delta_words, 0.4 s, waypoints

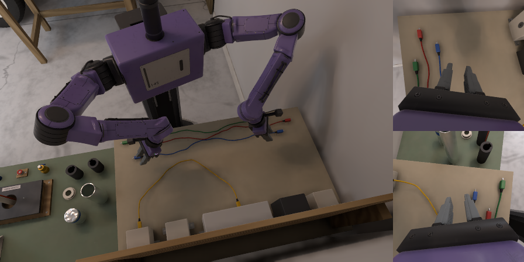R -234 948 351, -48 84 -25, -49 -2 87, 30. L 316 947 459, 56 82 -11, -15 -3 -99, 30. Base. Camera 1043, 0 89 45, 100 0 0

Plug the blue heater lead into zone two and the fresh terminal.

R left 1 down 21 away 49 cw 18 tipright 1 L right 41 down 25 away 59 tipaway 2 ccw 18 tipright 1 B500500500
